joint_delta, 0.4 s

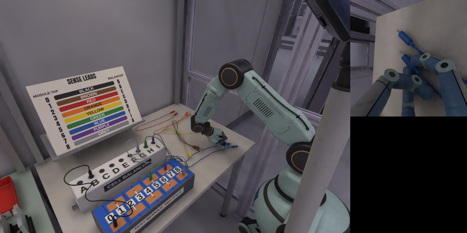R joints -1 47 106 -46 62 -18, 356 -150 16, -40 -65 -65, 35 55 -76, 20, tips 0 28 101, 13 5 145, -11 5 145. Torso joints 279. Base. Camera -48 664 742, 60 -59 -54, -68 -73 3

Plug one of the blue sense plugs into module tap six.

R496443533500499505485t500500500i491500496m510500495
